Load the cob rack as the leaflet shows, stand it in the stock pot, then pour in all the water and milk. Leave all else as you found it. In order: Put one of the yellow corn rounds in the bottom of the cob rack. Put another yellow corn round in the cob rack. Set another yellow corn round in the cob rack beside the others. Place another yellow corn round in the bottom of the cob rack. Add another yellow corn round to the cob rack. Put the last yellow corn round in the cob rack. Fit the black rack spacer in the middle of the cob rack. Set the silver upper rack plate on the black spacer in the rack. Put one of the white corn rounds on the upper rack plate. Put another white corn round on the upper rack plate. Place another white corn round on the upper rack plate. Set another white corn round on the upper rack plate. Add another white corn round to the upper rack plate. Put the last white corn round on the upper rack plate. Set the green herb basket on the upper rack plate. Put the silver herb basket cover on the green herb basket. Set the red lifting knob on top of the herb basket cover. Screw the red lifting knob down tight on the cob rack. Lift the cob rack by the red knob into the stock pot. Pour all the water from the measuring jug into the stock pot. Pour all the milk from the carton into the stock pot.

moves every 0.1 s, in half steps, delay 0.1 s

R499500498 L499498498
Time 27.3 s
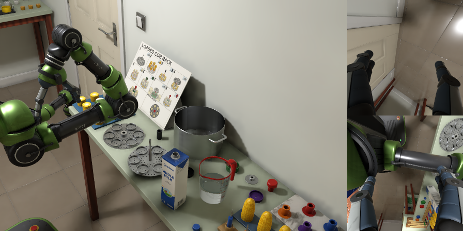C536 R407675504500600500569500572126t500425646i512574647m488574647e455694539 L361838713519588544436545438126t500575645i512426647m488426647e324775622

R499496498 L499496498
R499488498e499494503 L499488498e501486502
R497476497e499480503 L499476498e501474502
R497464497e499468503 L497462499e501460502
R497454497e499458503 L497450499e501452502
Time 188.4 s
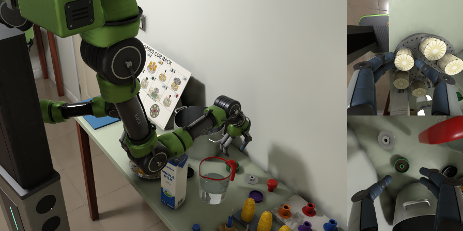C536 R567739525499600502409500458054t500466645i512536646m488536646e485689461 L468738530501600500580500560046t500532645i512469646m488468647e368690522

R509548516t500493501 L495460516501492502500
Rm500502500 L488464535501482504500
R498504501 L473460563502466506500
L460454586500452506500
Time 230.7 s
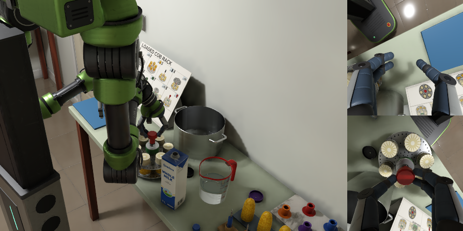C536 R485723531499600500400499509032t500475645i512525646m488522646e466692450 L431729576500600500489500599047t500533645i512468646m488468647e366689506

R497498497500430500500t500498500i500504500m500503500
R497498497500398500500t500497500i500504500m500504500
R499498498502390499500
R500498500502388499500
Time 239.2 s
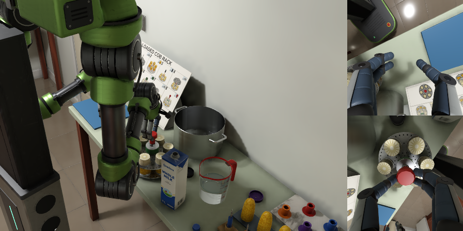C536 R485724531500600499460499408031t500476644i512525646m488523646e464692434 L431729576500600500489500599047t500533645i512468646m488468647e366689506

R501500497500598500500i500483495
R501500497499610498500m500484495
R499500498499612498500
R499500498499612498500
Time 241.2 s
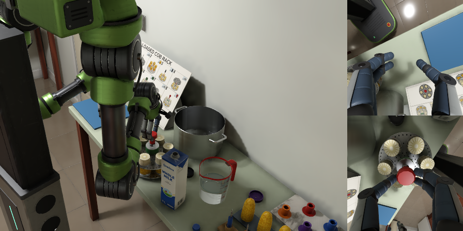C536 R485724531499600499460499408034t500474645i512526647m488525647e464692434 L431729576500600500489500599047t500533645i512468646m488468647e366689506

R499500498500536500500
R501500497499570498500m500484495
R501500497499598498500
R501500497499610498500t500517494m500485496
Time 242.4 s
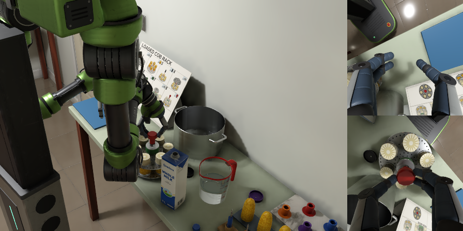C536 R486724531500600499401500514031t500476645i512524646m488523646e466692451 L431729576500600500489500599047t500533645i512468646m488468647e366689506

Ri500487496
Rt500512496i500490497m500490497
R497498499502500499500t500504499i500497499m500497499
R497498499502496499500t500499500i500501500m500501500
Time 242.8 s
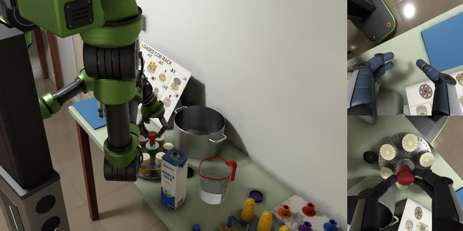C536 R485724531500600499401500515032t500475645i512524646m488523646e466692452 L431729576500600500489500599047t500533645i512468646m488468647e366689506

R499498498502464499500t500498500i500502500m500502500
R500496500500428500500t500497500i500503500m500503500
R499496498500400500500t500497500i500504500m500504500
R499496498502390499500
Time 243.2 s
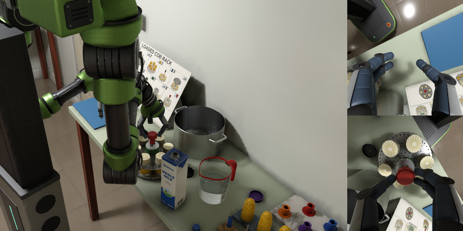C536 R485724532499600499400499490038t500472645i512527646m488526646e466692448 L431729576500600500489500599047t500533645i512468646m488468647e366689506

R499498498502388499500m500504500
R499498498502388499500t500503500i500496500m500496500
R499498498502388499500t500504500
R499500498502394499500i500495500
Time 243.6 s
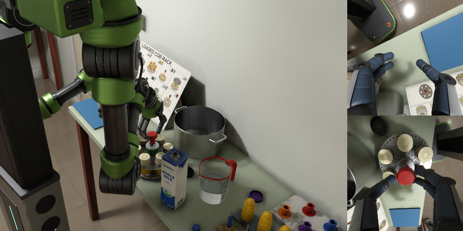C536 R485723531500600499427499431038t500472645i512528646m488527646e465692439 L431729576500600500489500599047t500533645i512468646m488468647e366689506

R500500500502426499500t500504500i500496500m500500501
R500500500502462499500i500497499m500497499
Rt500512496i500490497m500489496
R499500498500504500500t500519493i500483495m500482494
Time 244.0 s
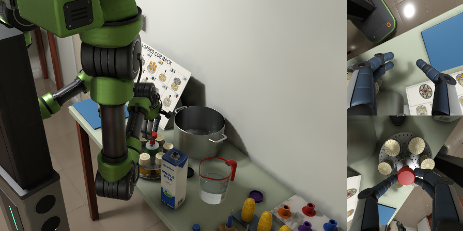C536 R485723532500600500460500408034t500475645i512526647m488525647e464691434 L431729576500600500489500599047t500533645i512468646m488468647e366689506

R502500499500536500500t500519493i500483495
R501500497500570500500t500519493i500482495m500482495
R501500497500598500500t500518493i500483495m500483495
R499500498502610499500i500484495
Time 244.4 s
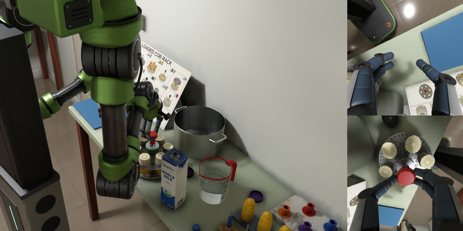C536 R485724531500600500440499420031t500476644i512525646m488524646e464692435 L431729576500600500489500599047t500533645i512468646m488468647e366689506

R499500498499612498500m500484495
R499500498499614498500t500518494i500485496
R499500498500612500500
R499500498500606500500t500513496i500488497m500488497
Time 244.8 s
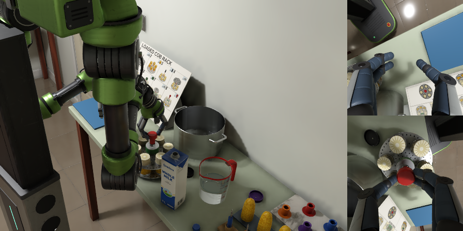C536 R485724531500600500404500474031t500476644i512525646m488523646e466692443 L431729576500600500489500599047t500533645i512468646m488468647e366689506

R499500498500576500500t500505499i500496499m500496499
R498500501499536498500t500499500i500501500m500501500
R498498501500478500500t500498500i500502500m500502500
R498498501500430500500t500497500i500503500m500503500
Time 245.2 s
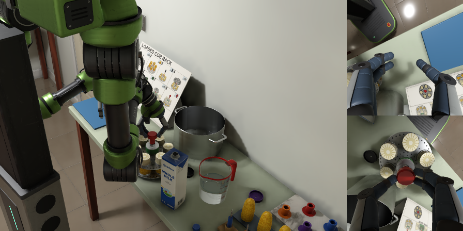C536 R486724531500600500401500514034t500474645i512526646m488525646e466692451 L431729576500600500489500599047t500533645i512468646m488468647e366689506

R499498498500398500500t500497500i500503500m500504500
R499498498500388500500
R499498498502386499500m500503500
R499498498502388499500t500503501i500496500m500496500
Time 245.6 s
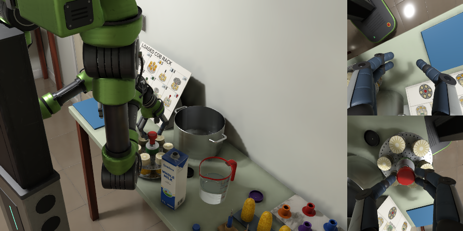C536 R485724532500600499409499458041t500471645i512529646m488528646e466692443 L431729576500600500489500599047t500533645i512468646m488468647e366689506

R499498498502388499500
R499498498502394499500t500504500i500496500
R500498500502426499500t500501500i500500501m500501500
R500500500t500508498i500494499m500494499
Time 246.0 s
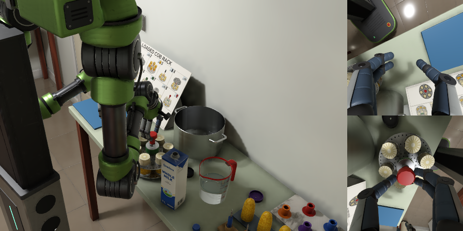C536 R485723531500600499452499412035t500474645i512527647m488526647e464692435 L431729576500600500489500599047t500533645i512468646m488468647e366689506

Rt500517494i500487496m500487496
R499502498500506500500t500522491i500481494m500482494
R501502497500536500500t500519493i500483495m500483495
R501500497500570500500i500483495
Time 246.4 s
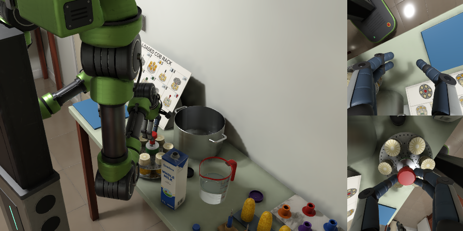C536 R485724532500600500459500409031t500477644i512526646m488525646e464691434 L431729576500600500489500599047t500533645i512468646m488468647e366689506

R501500497500598500500
R499500498500610500500
R499500498502612499500t500517494m500484496
R499500498502612499500i500484496
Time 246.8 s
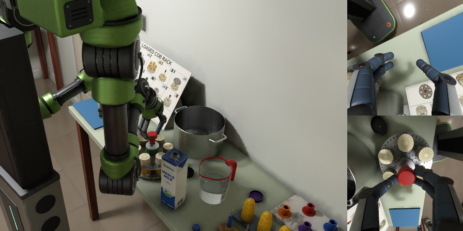C536 R486724532500600500417499444031t500477644i512526646m488524646e465692438 L431729576500600500489500599047t500533645i512468646m488468647e366689506

R499500498500612500500
R497500499500608500500t500513496i500488497m500488497
R497500499499578498500t500505499i500496499m500496499
R498500501499536498500t500499500i500501500m500501500
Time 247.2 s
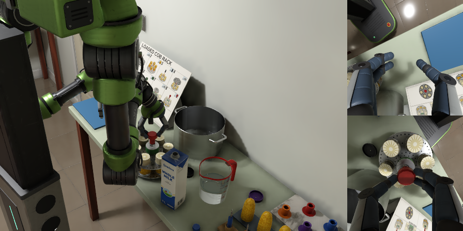C536 R486724531500600501400500505031t500476645i512525646m488524646e466692448 L431729576500600500489500599047t500533645i512468646m488468647e366689506

R498500501498476501500t500499500i500502500m500502500
R498498501498428501500t500498500i500503500m500503500
R497498499498398501500t500497500i500504500m500504500
R499498498500388500500
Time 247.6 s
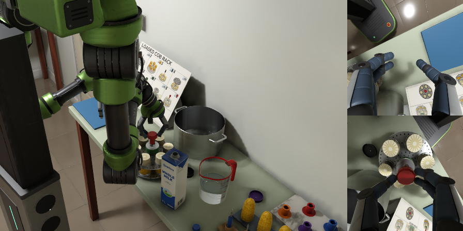C536 R486724532500600500400500490037t500474645i512529647m488527646e466692449 L431729576500600500489500599047t500533645i512468646m488468647e366689506

R499498498502388499500t500497500i500501500
R499498498503388501500t500503501i500495500m500496500
R497498499503388501500
R499500498502394499500t500504500i500495500m500495500
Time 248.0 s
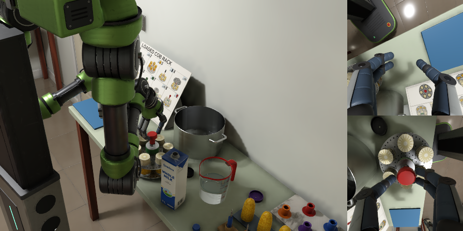C536 R485724531500600499428499431038t500473645i512528647m488527646e465692439 L431729576500600500489500599047t500533645i512468646m488468647e366689506

R500500500502426499500t500501500i500499500m500499500
Rt500509497i500493498m500494498
Rt500516494i500487496m500488496
R499500498500506500500t500520492i500483495m500483495
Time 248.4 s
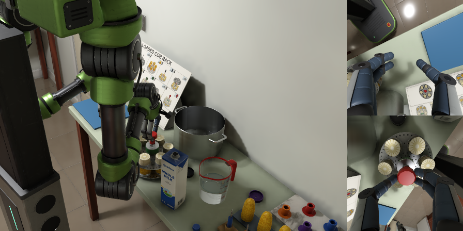C536 R485724532500600500461500408033t500476645i512527647m488526646e464692434 L431729576500600500489500599047t500533645i512468646m488468647e366689506

R501500497500536500500t500516494i500485496m500486496
R501500497500570500500
R501500497500598500500t500515495
R499500498501610497500
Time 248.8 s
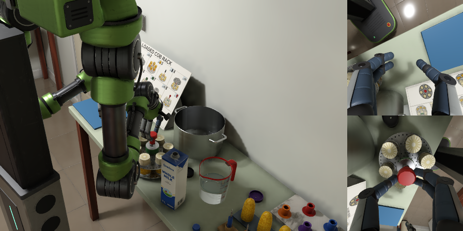C536 R485724532499600500440499420031t500477644i512526646m488525646e464692435 L431729576500600500489500599047t500533645i512468646m488468647e366689506

R499500498501612497500
R499500498499612498500
R499500498500612500500t500517494i500485496m500486496
R497500499500608500500
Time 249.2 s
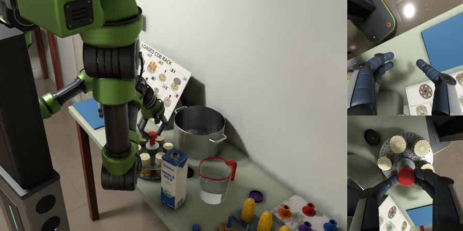C536 R486724531500600500404500473031t500477644i512526646m488525646e466692442 L431729576500600500489500599047t500533645i512468646m488468647e366689506

R497498499500576500500
R498498501500540500500
hold
R498498501500502500500
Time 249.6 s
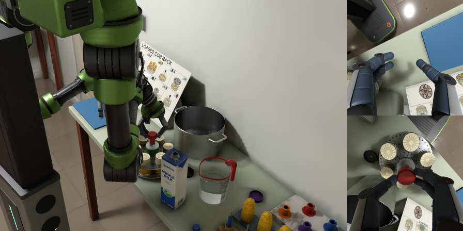C536 R486724531500600500401500515031t500477644i512526646m488524646e466692451 L431729576500600500489500599047t500533645i512468646m488468647e366689506

hold
R496500501500500500500t500512496i500489497m500490497
R496498501t500504499i500496499m500496499
R494498502500494500500t500499500i500501500m500501500
R494498502500462500500t500499500i500502500m500502500
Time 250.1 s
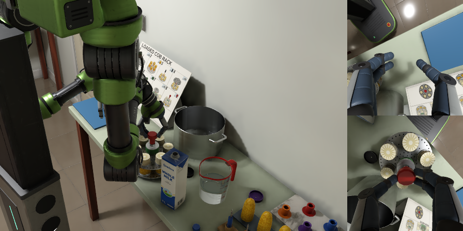C536 R486724531500600500401500516032t500476645i512526646m488524646e466692451 L431729576500600500489500599047t500533645i512468646m488468647e366689506

R496498501501426502500t500498500i500504500m500504500
R497498499501398502500t500498500i500504500m500504500
R497496499500390500500i500502500
R497498499502388499500t500499500i500501500
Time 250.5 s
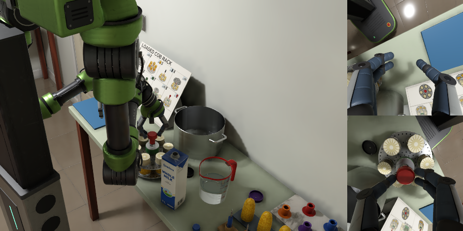C536 R485724532499600500402499483039t500473645i512529646m488528646e466692446 L431729576500600500489500599047t500533645i512468646m488468647e366689506

R499498498502388499500t500503500i500496500m500497500
R499498498502388499500i500495500
R500498500502394499500t500504500m500496500
R500498500502426499500t500499500i500499500m500496500
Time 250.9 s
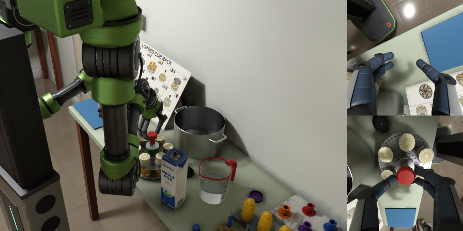C536 R485724532500600499433499426036t500474645i512527646m488527646e465692437 L431729576500600500489500599047t500533645i512468646m488468647e366689506

R500500500i500500499m500496501
Rt500507498i500493498m500495499
R501502497500504500500t500517495i500486497m500489497
R501502497500536500500t500523491i500480494m500483494
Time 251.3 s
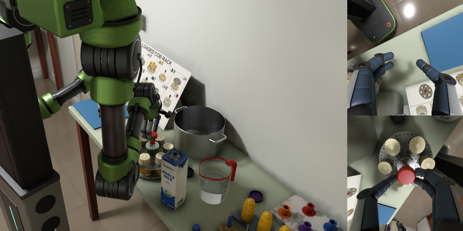C536 R485723532500600500461500408034t500475645i512528646m488525647e464692434 L431729576500600500489500599047t500533645i512468646m488468647e366689506

R501502497500570500500t500520492
R501500497500598500500
R501500497500610500500t500517494i500483496m500486496
R501500497500614500500t500519493i500482495m500485495
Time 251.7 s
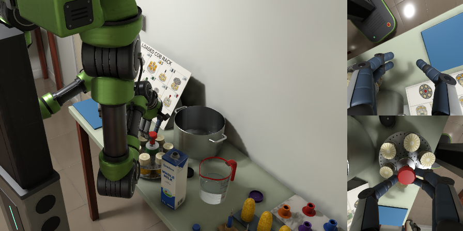C536 R485724532500600500434500425030t500477644i512526646m488523646e465692436 L431729576500600500489500599047t500533645i512468646m488468647e366689506

R499500498499614498500
R499500496499614498500
R497500497499606498500t500514496i500487497m500489497
R497500497500576500500t500505498i500496499m500496499
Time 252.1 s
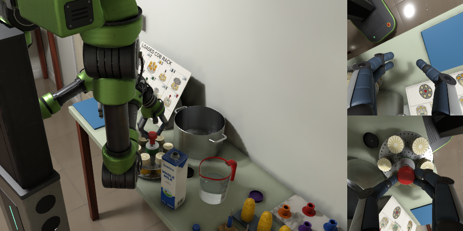C536 R486724532500600500402500482030t500477644i512526646m488523646e466692446 L431729576500600500489500599047t500533645i512468646m488468647e366689506

R496500499498536501500t500499500i500501500m500501500
R496500499498478501500t500499500i500503500m500503500
R497498499498430501500t500498500i500504500m500504500
R497498499500398500500t500498500i500504500m500504500
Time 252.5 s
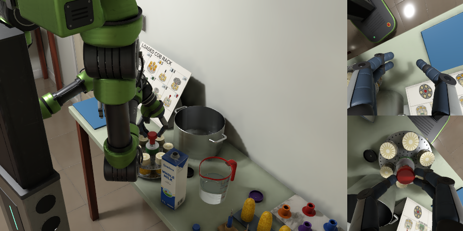C536 R486724532500600500401500511035t500474645i512527646m488524646e466692451 L431729576500600500489500599047t500533645i512468646m488468647e366689506

R499498498500388500500i500501500
R499498498502388499500
R499498498503388501500t500503501i500496500m500497501
R497498499503388501500i500496500
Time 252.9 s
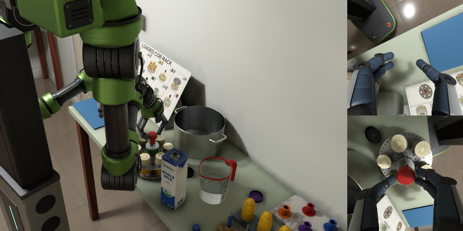C536 R485724532500600499413499451040t500472645i512530646m488528646e465692441 L431729576500600500489500599047t500533645i512468646m488468647e366689506

R500500500502394499500t500503500i500496500m500496500
R500500500502426499500t500499500i500499500m500496500
R502500499502462499500t500508498i500493499m500494499
Rt500516494i500487496m500487496
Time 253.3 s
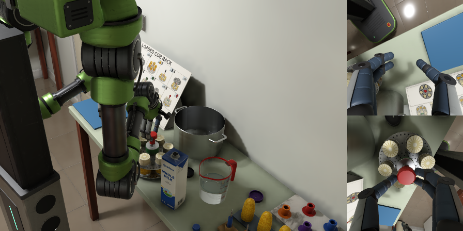C536 R485724532500600499456499410035t500474645i512528647m488525647e464692435 L431729576500600500489500599047t500533645i512468646m488468647e366689506

R502500499500504500500t500522491i500481495m500482494
R501500497500536500500t500519493i500483495m500483494
R501500497500572500500i500482495
R501500497499600498500t500517494i500483496
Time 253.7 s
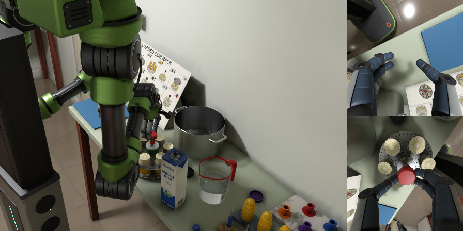C536 R485724532499600500457500410031t500478644i512527646m488524646e464692434 L431729576500600500489500599047t500533645i512468646m488468647e366689506

R501500497499610498500i500484496m500484495
R499500498499612498500m500485496
R499500498500612500500t500517494i500485496
R499500496500614500500
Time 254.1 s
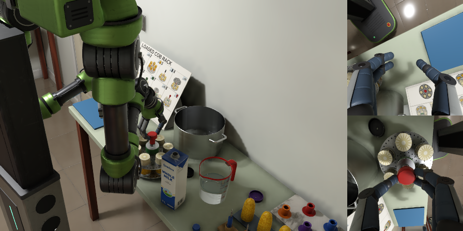C536 R485724532500600500413500450031t500477644i512526646m488524646e465692441 L431729576500600500489500599047t500533645i512468646m488468647e366689506

R497500497500608500500t500513496i500489497m500489497
R497500499499578498500t500504499i500496499m500496499
R496500499497536499500t500499500i500501500m500501500
R496498499498476501500t500499500i500503500m500503500
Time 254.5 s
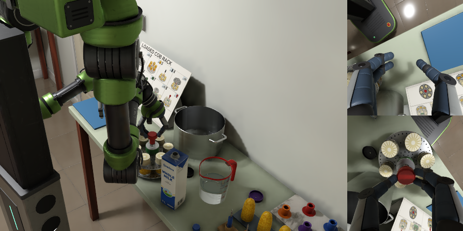C536 R486724532500600501400500510032t500476644i512526646m488523646e466692450 L431729576500600500489500599047t500533645i512468646m488468647e366689506

R496498499498428501500t500498500i500504500m500504500
R497498499500398500500t500498500i500504500m500505500
R499498498502390499500i500501500m500503500
R499498498503388501500
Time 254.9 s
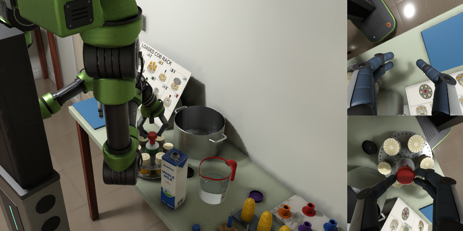C536 R485724532500600499402500482039t500473645i512530646m488527646e466692446 L431729576500600500489500599047t500533645i512468646m488468647e366689506

R499498498503388501500t500503501i500496500m500496500
R499498498502388499500i500495500m500495500
R499498498502394499500t500504500m500495500
R500498500502426499500t500501500i500500501m500499500
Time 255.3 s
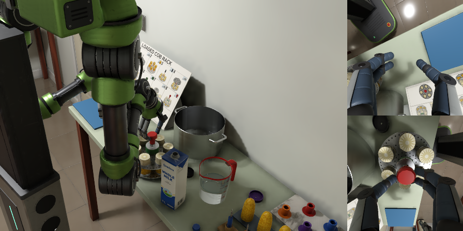C536 R485724532499600499433499425036t500474646i512528646m488526647e465692437 L431729576500600500489500599047t500533645i512468646m488468647e366689506

R500500500t500508497i500494498m500494498
Rt500516494i500487496m500488496
R501502497500504500500t500520492i500482495m500483495
R501500497500536500500t500518493i500483495m500484495
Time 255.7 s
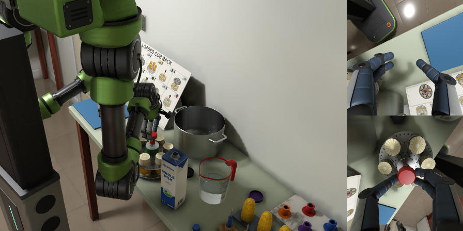C536 R485724532500600500461500408032t500477644i512528646m488525646e464692434 L431729576500600500489500599047t500533645i512468646m488468647e366689506

R501500497500570500500m500484495
R501500497500598500500
R501500497499610498500i500484496
R499500498499614498500
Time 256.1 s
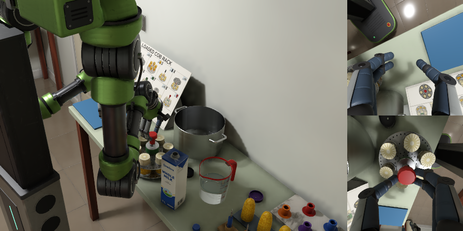C536 R485724532499600500434499425031t500478644i512527646m488524646e465692436 L431729576500600500489500599047t500533645i512468646m488468647e366689506

R499500498499614498500
R499500498500614500500
R497500499500606500500
R497500499500576500500
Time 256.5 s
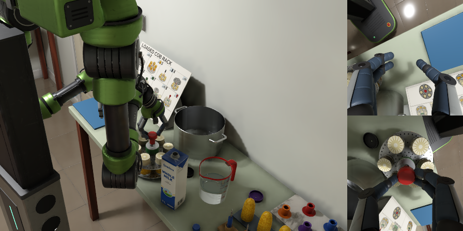C536 R486724532500600500402500482031t500477644i512526646m488524646e466692446 L431729576500600500489500599047t500533645i512468646m488468647e366689506

hold
hold
hold
R496500499500500500500
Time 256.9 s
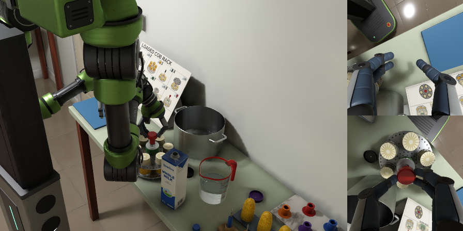C536 R486724532500600500401500515031t500477644i512526646m488523646e466692451 L431729576500600500489500599047t500533645i512468646m488468647e366689506

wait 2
Rt500514495i500489497m500489497
R493498498498492501500t500505499i500496499m500496499
R494498500499462503500t500499500i500501500m500501500
R494498500499426503500t500499500i500502500m500502500
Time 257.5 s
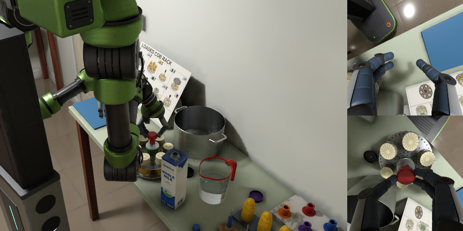C536 R486724532500600500401500514032t500475645i512526646m488523646e466692451 L431729576500600500489500599047t500533645i512468646m488468647e366689506

R496498499501398502500t500498500i500504500m500504500
R497498497500388500500t500498500i500504500m500504500
R497498499502386499500i500502500
R499498498503386501500t500498501i500496501m500497501
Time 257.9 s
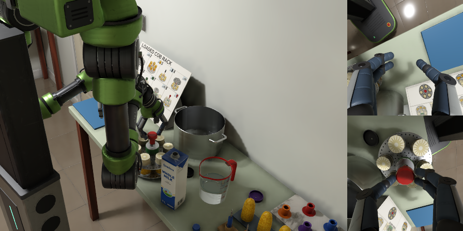C536 R485724532500600498409499459039t500472645i512530646m488527646e466692444 L431729576500600500489500599047t500533645i512468646m488468647e366689506

R498498501503386501500
R499500498503394501500i500495500m500496500
R500500500504426499500t500501500i500499500m500499500
R502500499502462499500t500507498i500494498m500496498
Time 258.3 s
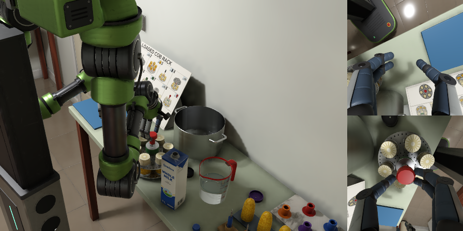C536 R485724532499600499452498412038t500470646i512527647m488524647e464692436 L431729576500600500489500599047t500533645i512468646m488468647e366689506

Rt500515496i500488497m500490497
R500500500500506500500t500521492i500482494m500483494
R502500499500538500500t500519493i500481494m500483495
R501500497500572500500t500519493i500480494m500482494
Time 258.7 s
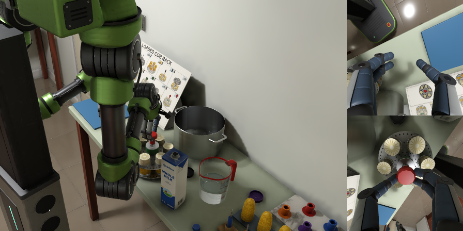C536 R485724532500600499459499409031t500477644i512526647m488523646e464692434 L431729576500600500489500599047t500533645i512468646m488468647e366689506

R501498497500598500500
R501498497499608498500t500518494m500483495
R499500498499612498500i500482495
R499498498499614498500
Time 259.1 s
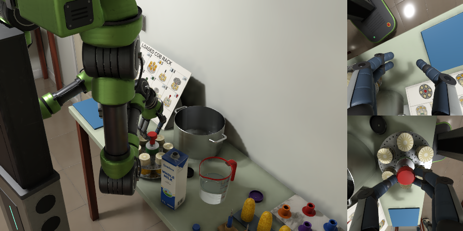C536 R485724532499600499418499443030t500476644i512525646m488522646e465692438 L431729576500600500489500599047t500533645i512468646m488468647e366689506

R499500498499614498500t500518494i500483495m500485495
R499500498499608498500t500514496i500487497m500489497
R497500497499576498500t500505499i500496499m500496499
R497500497500534500500t500499500i500501500m500501500
